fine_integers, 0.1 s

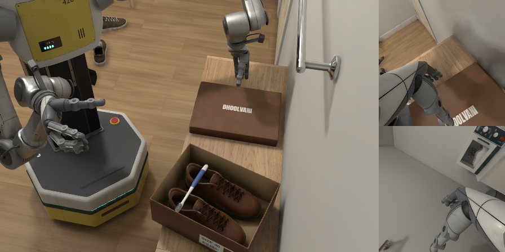R 617 -109 443, 68 71 17, 72 -70 3, 104, tips 9 -10 133, 25 112 135, 7 113 135, -11 113 131. L 426 524 101, 43 -25 -87, 58 -66 48, 104, tips 9 10 133, 25 -112 135, 7 -112 135, -11 -113 132. Camera 1245 -277 1126, -54 38 -75, 56 83 2
61653,-10934,44276,-15726,-6953,-18925,10370,876,-995,13308,2490,11223,13493,653,11267,13535,-1139,11306,13135,42595,52405,10106,25057,9960,4442,10370,876,1004,13300,2508,-11216,13496,681,-11231,13542,-1144,-11321,13175

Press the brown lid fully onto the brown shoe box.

61831,-8842,44446,-15424,-7260,-18505,10370,876,-993,13308,2491,11221,13493,654,11266,13535,-1140,11305,13136,42597,52397,10121,25056,9961,4444,10370,912,1031,13333,2480,-11219,13522,683,-11239,13543,-1143,-11324,13175
